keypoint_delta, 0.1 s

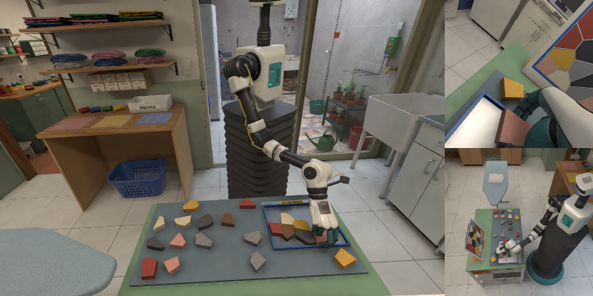R 314 634 463, 0 100 -1, 5 -1 -100, 42, tips 15 17 124, 24 75 125, 6 75 125, -10 43 56, -22 42 51. Base. Camera 674, -3 49 87, 100 6 0

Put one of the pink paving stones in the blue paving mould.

R500501500500500505500499496t500497500i500504500m500503500r500499500l500500500 B500500500
